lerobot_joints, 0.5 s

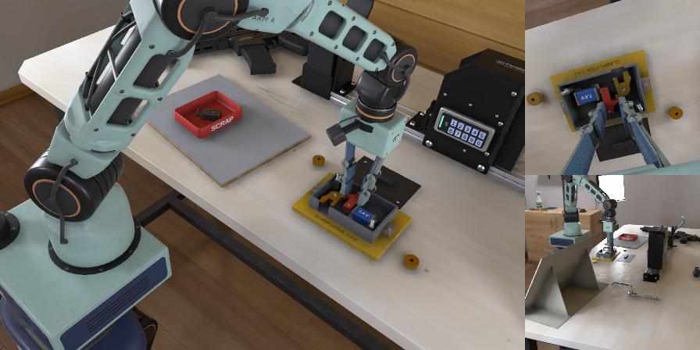R joints 64 29 40 103 -21 56 -16, 430 -259 51, 0 1 -100, 0 100 1, 26. Torso joints 382. Base. Camera -205 -543 697, 57 46 -68, 65 -76 4
{"j1.pos": 63.9, "j2.pos": 28.9, "j3.pos": 39.7, "j4.pos": 102.9, "j5.pos": -21.3, "j6.pos": 56.2, "j7.pos": -15.9, "grip.pos": 19, "t1.pos": 382.5, "forward.pos": 0.0, "left.pos": 0.0, "turn_left.pos": 0.0}

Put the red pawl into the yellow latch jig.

{"j1.pos": 63.9, "j2.pos": 29.0, "j3.pos": 39.7, "j4.pos": 103.0, "j5.pos": -21.4, "j6.pos": 56.1, "j7.pos": -16.3, "grip.pos": 30, "t1.pos": 382.3, "forward.pos": 0.0, "left.pos": 0.0, "turn_left.pos": 0.0}
